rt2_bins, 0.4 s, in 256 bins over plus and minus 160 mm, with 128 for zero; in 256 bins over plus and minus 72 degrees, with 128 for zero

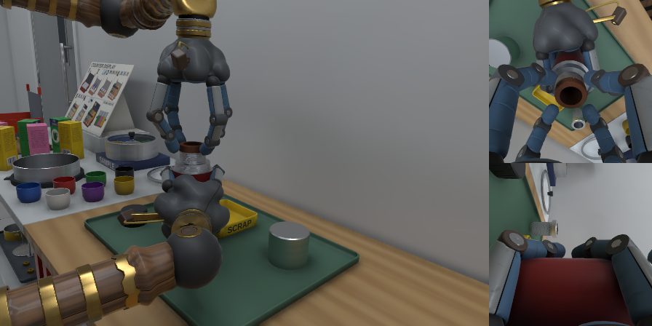R 634 0 113, 20 98 0, 68 -14 72, 23, tips 0 -23 171, 17 -1 170, -2 20 170, -16 1 171. L 623 -55 223, -1 -1 -100, -92 -38 1, 59, tips 0 39 179, 40 0 179, 0 -40 179, -40 0 179. Camera 490 -713 370, 33 91 -27, 94 -33 4

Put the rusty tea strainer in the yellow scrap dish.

0 128 128 128 128 128 128 244 128 128 128 128 128 128 128 128 128 128 128 128 128 128 124 128 128 128 197 128 123 128 124 128 128 128 133 128 132 128 128
